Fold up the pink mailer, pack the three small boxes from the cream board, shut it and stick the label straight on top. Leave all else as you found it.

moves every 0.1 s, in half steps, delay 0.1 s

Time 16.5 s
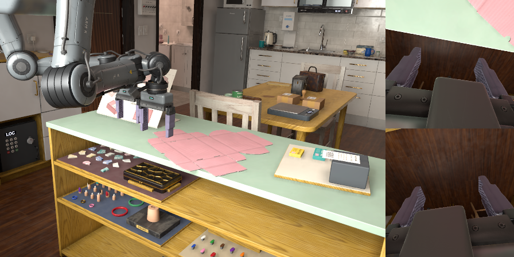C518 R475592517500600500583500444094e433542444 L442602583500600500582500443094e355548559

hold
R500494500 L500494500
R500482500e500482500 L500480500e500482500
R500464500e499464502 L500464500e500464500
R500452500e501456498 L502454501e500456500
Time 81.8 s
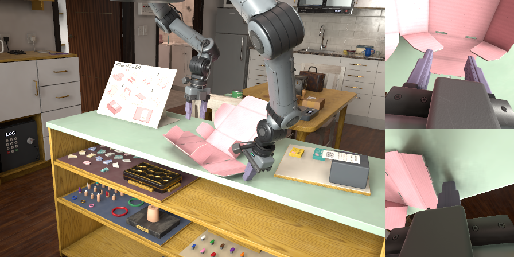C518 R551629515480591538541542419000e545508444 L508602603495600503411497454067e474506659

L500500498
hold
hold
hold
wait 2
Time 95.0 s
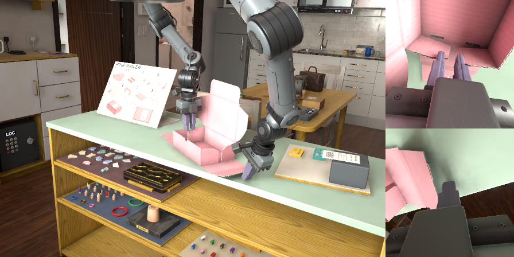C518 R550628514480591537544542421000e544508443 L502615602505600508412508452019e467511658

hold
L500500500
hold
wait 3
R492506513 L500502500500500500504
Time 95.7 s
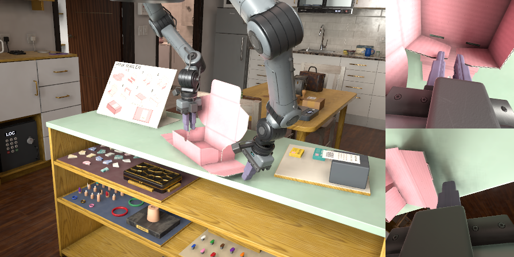C518 R550628514480591537544542421000e544508443 L502615602505600508412508452019e467511658

R484508526
R481496531
R483480532502500500500
R480464535504500503500
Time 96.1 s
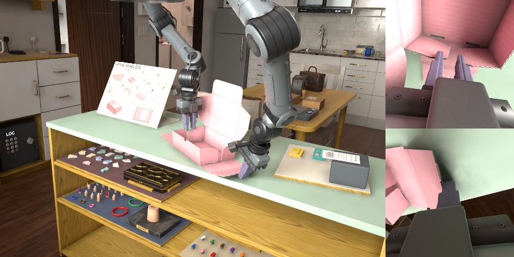C518 R547628519480591537544542420000e544510444 L502615602505600508412508452023e467510658

R475454545508500503500
R474444551508500499500
R474438553507500491512
R475440555509500481500
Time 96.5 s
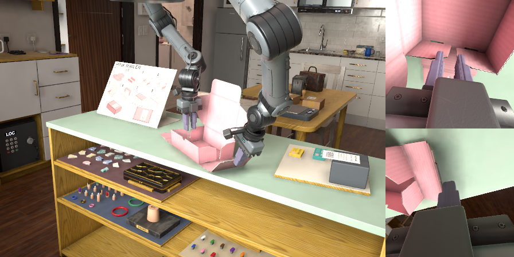C518 R543617529481589541544545422000e543508442 L502615602505600508412509452023e467510658

R477446555510500473534
R477458553501502470500
R480470550489506470540
R480482550480508473500e488542539
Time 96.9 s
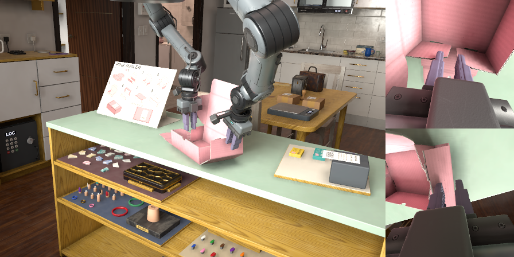C518 R538606539499591542552536423035e540510441 L503615602505600508412509452023e467510658

R483492546478508472521e488548551
R485500542478510472500e487550559
R483506532477510476500e494544564
R489506517484506485500
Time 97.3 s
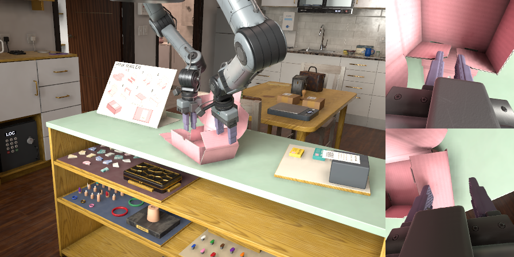C518 R534605549520594527551513415064e538520453 L502615602505600508412509452023e467511658

hold
R500502498
hold
hold
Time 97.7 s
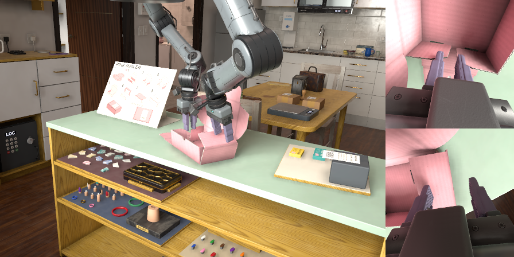C518 R533605550525594522550507414064e538521456 L502615602505600508412509452023e467510658

L491516503500500500496
L487526508
L484526512
L482524513
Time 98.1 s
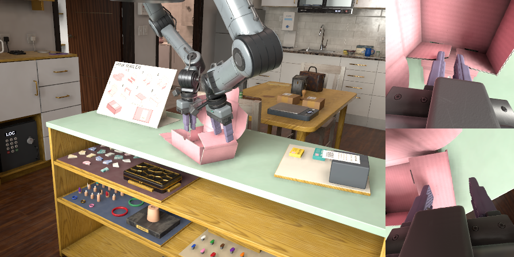C518 R534605550525594522550507414064e538521455 L502616602506599508412509453016e466510658

L484522514
L484524512
R499502506 L487522508
R498502514
